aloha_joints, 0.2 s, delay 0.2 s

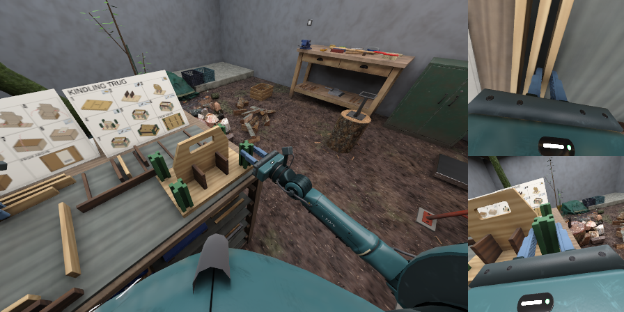R joints 12 33 -31 108 -137 6 -8, 536 -102 114, 80 59 4, 59 -81 0, 37. L joints 60 69 -58 42 -99 85 -80, 411 678 37, 0 0 -100, -77 -64 0, 17. Torso joints 416. Base. Head -6 43. Camera 110 -8 490, 73 -7 -68, -10 -100 0
[1.042, 1.209, -1.019, 0.734, -1.734, 1.476, -1.390, 0.15, 0.202, 0.576, -0.536, 1.879, -2.394, 0.113, -0.142, 0.34, 0.416, 0.000, 0.000, 0.000, -0.097, 0.750]

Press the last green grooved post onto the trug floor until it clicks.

[1.047, 1.205, -1.020, 0.729, -1.737, 1.478, -1.391, 0.00, 0.199, 0.572, -0.544, 1.863, -2.396, 0.132, -0.142, 0.25, 0.415, 0.000, 0.000, 0.000, -0.096, 0.750]
